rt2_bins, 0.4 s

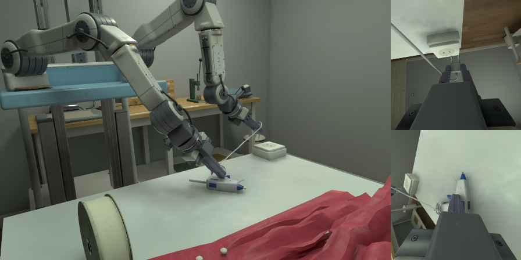R 740 236 927, 0 65 -76, 35 -71 -61, 0. L 587 516 988, -7 79 -61, -100 -2 9, 25. Camera 1361 -214 1242, -83 50 -23, 52 85 -4

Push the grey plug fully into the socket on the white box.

0 128 128 141 128 128 128 255 138 144 118 135 118 126 254
